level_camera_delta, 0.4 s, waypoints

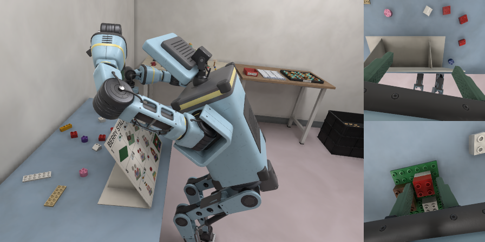R -278 637 1341, -1 100 -1, -100 -1 0, 43. L -245 349 893, 0 100 0, 25 0 97, 110. Base. Camera 681, 5 47 88, 100 -9 0

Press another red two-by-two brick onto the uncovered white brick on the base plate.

R500479498 L500500500 B500500500
